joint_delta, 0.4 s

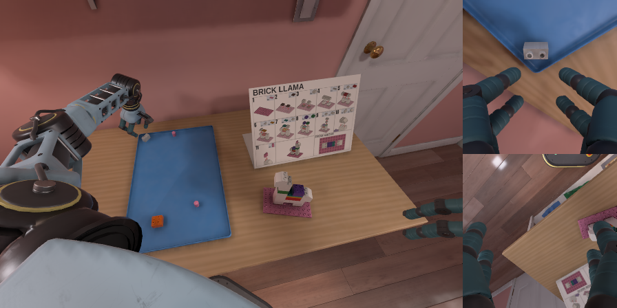R joints 99 70 -79 129 105 -103 -29, 358 -238 320, 0 0 -100, 0 100 0, 112, tips 19 -66 131, 19 66 131, -19 66 131, -19 -66 131. L joints 44 64 -47 49 -120 73 163, 449 664 69, 0 28 -96, -100 0 0, 40, tips 19 28 131, 19 -28 131, -19 -28 131, -19 28 131. Torso joints 731. Base. Camera 119 37 644, 54 30 -79, 48 -88 0

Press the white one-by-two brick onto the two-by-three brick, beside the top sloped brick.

Ri500500500m500500500 L510453491433484470489499i500500500m500500500r500500500 B500500500
